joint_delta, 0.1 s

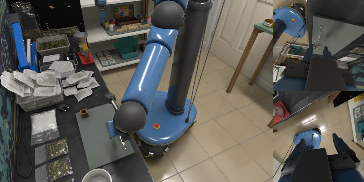R joints 23 -13 120 1 -102 -17, 347 -322 163, 9 -1 -100, -9 -100 0, 94. L joints 53 31 40 21 -93 43, 400 510 66, 8 -50 -86, 99 16 0, 36. Torso joints 775. Base. Camera 444 900 595, -20 -72 -66, -97 26 1

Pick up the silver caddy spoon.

L500497495496512503488 B500500500
